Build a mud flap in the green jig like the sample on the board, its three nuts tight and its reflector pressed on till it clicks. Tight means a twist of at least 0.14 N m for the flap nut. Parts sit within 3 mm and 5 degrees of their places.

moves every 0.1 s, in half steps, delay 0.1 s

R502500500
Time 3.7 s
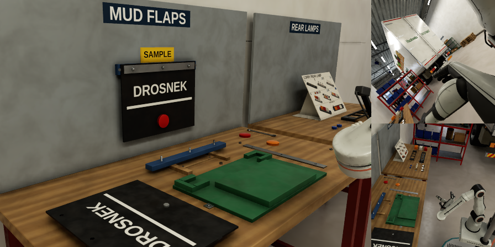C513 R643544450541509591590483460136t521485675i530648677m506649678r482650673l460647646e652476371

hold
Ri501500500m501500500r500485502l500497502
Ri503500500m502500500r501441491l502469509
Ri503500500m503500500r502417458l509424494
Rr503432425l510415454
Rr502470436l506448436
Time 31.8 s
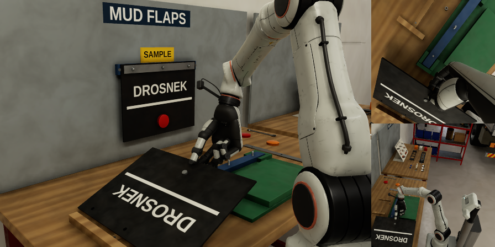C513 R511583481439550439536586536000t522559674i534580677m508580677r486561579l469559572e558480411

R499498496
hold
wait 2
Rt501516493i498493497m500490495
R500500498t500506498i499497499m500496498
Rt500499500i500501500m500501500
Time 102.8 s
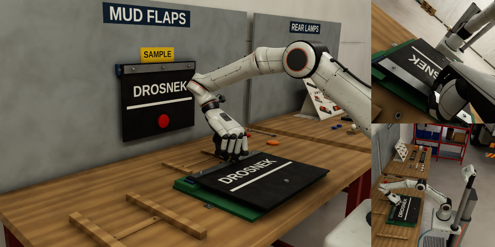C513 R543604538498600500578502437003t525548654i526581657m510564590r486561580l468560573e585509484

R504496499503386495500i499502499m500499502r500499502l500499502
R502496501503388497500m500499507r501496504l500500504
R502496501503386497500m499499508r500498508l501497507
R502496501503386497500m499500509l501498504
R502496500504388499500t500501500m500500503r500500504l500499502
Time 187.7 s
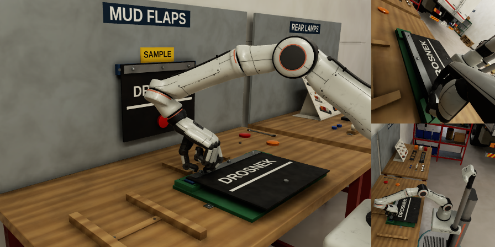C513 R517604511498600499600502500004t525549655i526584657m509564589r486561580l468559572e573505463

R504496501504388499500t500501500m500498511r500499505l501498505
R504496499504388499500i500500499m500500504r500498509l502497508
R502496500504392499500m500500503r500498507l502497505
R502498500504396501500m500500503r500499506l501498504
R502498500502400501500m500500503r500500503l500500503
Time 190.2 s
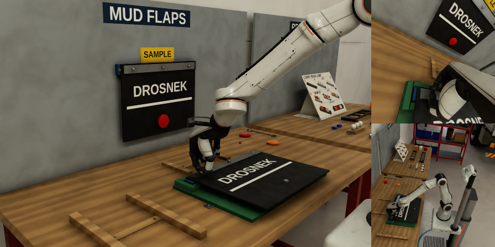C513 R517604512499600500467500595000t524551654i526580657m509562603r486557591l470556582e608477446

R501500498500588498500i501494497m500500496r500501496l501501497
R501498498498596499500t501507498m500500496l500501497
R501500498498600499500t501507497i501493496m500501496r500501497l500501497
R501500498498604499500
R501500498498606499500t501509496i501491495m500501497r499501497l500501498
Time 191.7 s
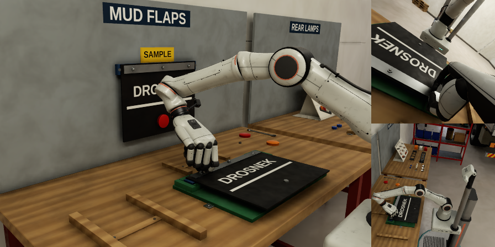C513 R516603511501600501558501419000t525552655i526580657m509564589r485561580l468559573e574513476

hold
R500500498499500504500
hold
hold
R502498500500500500500
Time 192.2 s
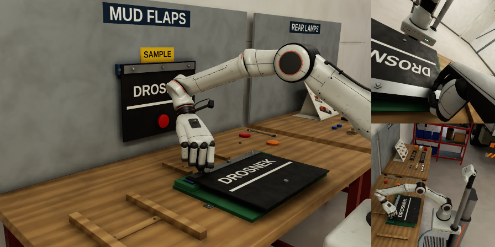C513 R516603511499600500538500407000t525552655i526580657m509564589r485561580l468559573e578511478

hold
hold
hold
R502498500500500500500
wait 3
R502500500500482502500t500509496i502490495
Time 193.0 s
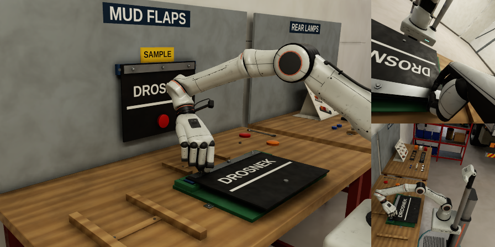C513 R516603511500600500538500407000t525552655i526580657m509564589r485561580l468559573e578511478

R501500498500464502500t500504498i501496498
R501500498500446500500t500499500i500501500
R501500498502430500500
R501500498502410500500t500498500i500502500r501500500l499500500
R504500499503396497500t500497500i500503500
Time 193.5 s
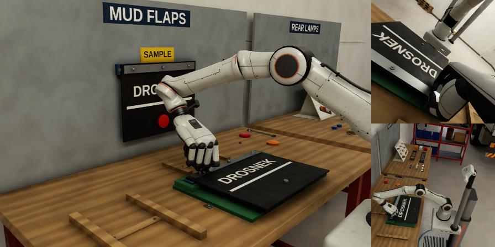C513 R516604511498600500575502434000t525551655i526581657m509564589r485561580l468559573e574513475

R504500501503388497500t500498500
R504498501503388497500i499501500r499500500l501500500
R504496501503386497500m500498507r499498505l502498505
R504496499505388497500m500499508r499499506l501499505
R504496499504386499500m500500508r501495507l501499505
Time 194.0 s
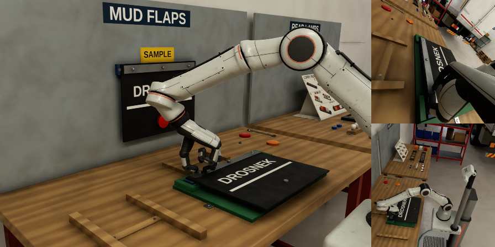C513 R517604511498600499595502530003t525549655i525584657m509563593r485560583l468557575e575502460

R504496501504386499500m499501506r501497506
R502496501504392501500m500500503r500498505l502497505
R502496500504398501500t499501500m500500503r500500503
R502496500504402501500m500500503r500500503l501499504
R504498499502402501500
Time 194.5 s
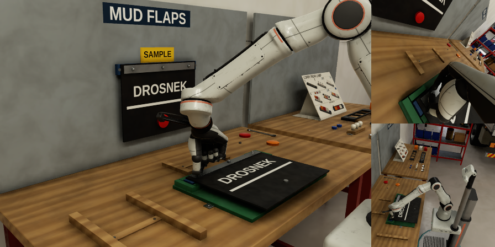C513 R517604512500600500525501597003t524549655i525584657m509563601r486556591l470555582e593484449

R504498499502408501500m500500503r500501502l500501502
R504496499502420501500
R502496500500428502500m500499502
R502498501500440502500m500499502
R503498503501468504500
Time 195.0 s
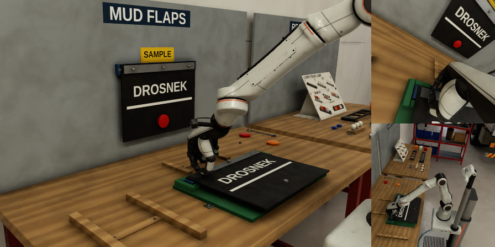C513 R517604512500600500450500587002t524550655i525584657m509562604r486557594l470556584e609477447

hold
R502496500
hold
Ri501495499
R504500499500504500500i501494499
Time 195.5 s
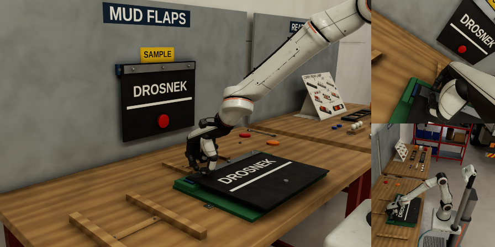C513 R517604512499600500443499582002t524550655i525584657m509561605r486557594l470556584e611476447

R504500499500510500500i501494500
R502500500500514500500i500495500
R502498500500518500500t500503498i500498498m499500499r500500499l500500499
R504500499500524500500t501505498i501497497m500500496r500500496l500500497
R504500499500532500500t501507498i501495497m500499495l501500496
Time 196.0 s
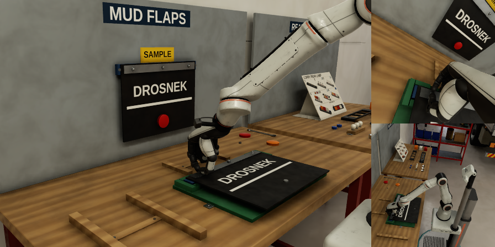C513 R517604512499600500454499589000t524550654i526579657m509562605r486557593l470556584e610476447

R502498500500542500500i501493497m500500495r500500496l501501496
R501500498498558499500t501507498m500500495r500500496l501501496
R501500498498578499500t501507497i502492496m500500496r500500496l500501497
R501500498500590498500t501508496m500500496r499501496l500501497
R501500498500596500500i502491495m500501497l500501497
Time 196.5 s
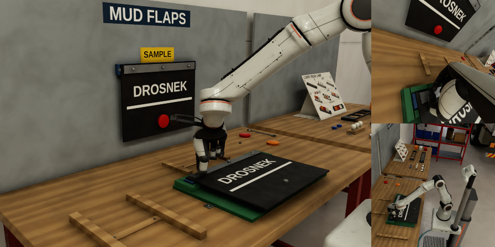C513 R517604512499600500507500600000t524551655i526579657m509561597r486557586l470557578e602480447

R501500498498600500500t501509496i501490495m500501497r500501497
R500500498498604499500i501490494m500501497r500501497l500501498
R500500498496610499500t501510495i501489494m500501497l500501498
R500500498496612499500m500501497r499502498l500501498
R500500498496610501500
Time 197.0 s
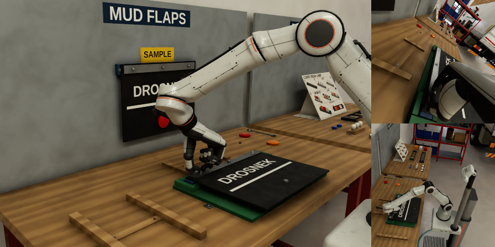C513 R517604511499600501587501549000t524551655i526579657m509563591r486559582l469559574e581494454

R500500498496610501500m500501498r500502498
R500500498496610501500
R498502500497612503500
R498502500497612503500
R498502500497608503500
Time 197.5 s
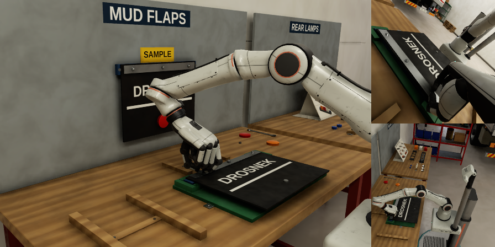C513 R517604511500600501587501450000t524551655i526580657m509564589r486561580l469559573e571512469

R498502500497602503500
R498500500497576505500
R500500502497536505500
hold
R500500500
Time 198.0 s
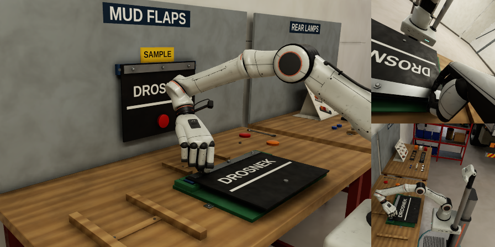C513 R516604511500600500538500407000t524551655i526579657m509564589r486561580l469559573e577512478

hold
R502498500500500500500
hold
hold
hold
R502500500500482502500t500506497i501493496
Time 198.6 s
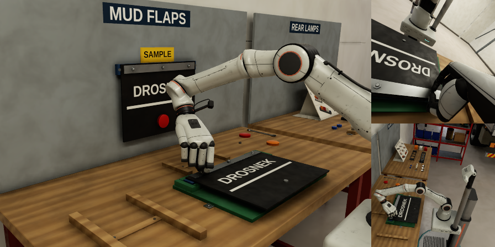C513 R516604511500600500538500407000t524551655i526579657m509564589r486561580l469559573e577511478

R500500500500464502500t500501500i500499500
R500500500502446501500t500499500i500501500
R502500500502430500500t500498500i500502500
R504500501501412498500t500497500i500502500
R504502501501396498500i500502500
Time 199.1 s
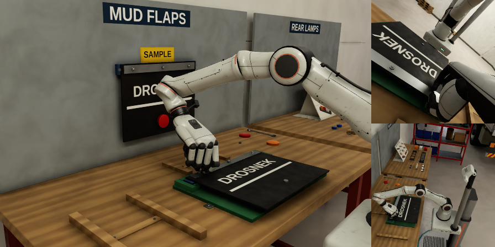C513 R516604511498600500575501434002t524550655i526581657m509564589r486561580l469559573e574513475

R504500499503386497500t500499500
R504496499503386497500t500501500
R504496501503386497500t500501500i500502500m500499502r500499502l500499502
R504496501504386499500i500501499m500499508r500498506l501498505
R504496501504388499500m500499508r500498505l500498504
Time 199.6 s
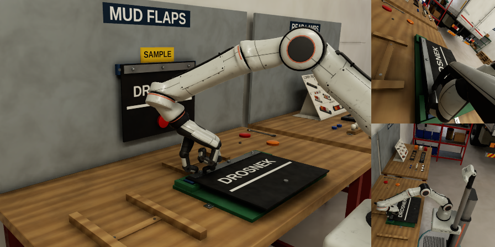C513 R517604511499600499595502531003t525549655i526584657m509563590r486560581l469558574e575502460

R502496501504388499500m500500509r500498509l502497505
R502496500504392501500m500499507l501497504
R502496500504396501500m500498505r500499506l501498504
R504498499504400501500m499500503
R502498501502402501500m499500503l501501502
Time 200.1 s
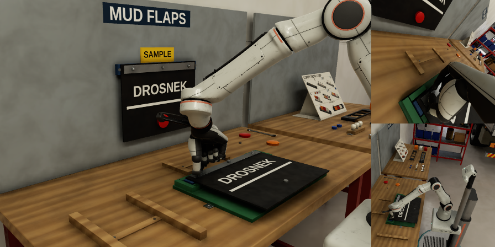C513 R517604512500600499525501597002t525549655i526584657m509561603r486557592l470554582e593484449

R504496499502408501500r500500501
R504496499502418501500l500501502
R504498499500424502500
R502498501501440504500
R502496501501470504500
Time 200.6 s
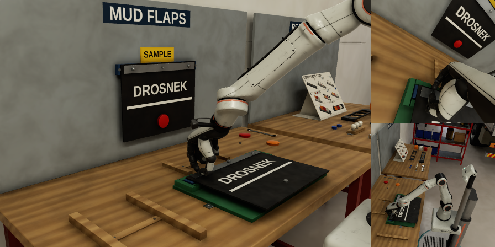C513 R517604512500600500449500586002t525549655i526584657m508561605r486557593l470555584e609477447

R502496500500492502500
hold
hold
R502498501500504502500t500505500i500495500
R502498500500508502500
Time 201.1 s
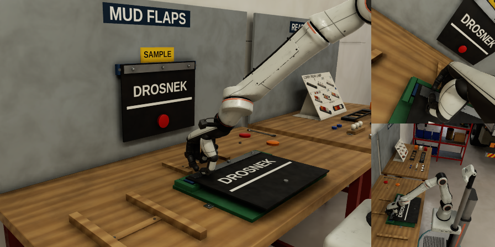C513 R517604512499600500443499582002t525549655i526584657m508561605r486557593l470555584e611476447

R502498500500514500500t500500499i500495500
R502500500498518500500t500499499i500495500
R502500500498522500500t500503498i500497498
R502500500500528500500t501505499i501497498m500501498r500501498l501501498
R502500500500538498500i501497498m500500496r500500496l501501497
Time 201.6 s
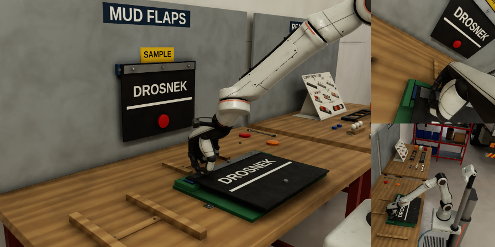C513 R517604512498600500457500590000t524551654i526580657m509561605r486557593l470555584e610477447

R502500500500552498500t501505499i501496498m500500496r500500496l500501497
R502500500500572500500m500500496r500500496l500500497
R502500500500588500500t501506498i501495498m500500496r499501497l500501497
R501500498498598499500t501506497i501495497m500500496r499501497l500501497
R501500498498600499500
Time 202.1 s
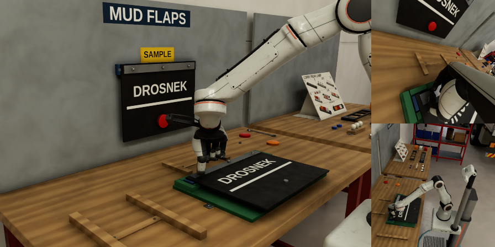C513 R517604512498600500520500598000t524551655i527580657m509562598r486558587l470557579e600481447

R501502498498602499500t501508496i501493496m500501497r500501497l500500498
R501500498498606499500
R500500498496610499500t501509496i501492496m500501497r500501497l501501498
R500500498496612499500
R500502498496612501500t501510495i501490495m500501497r500501497l501501498
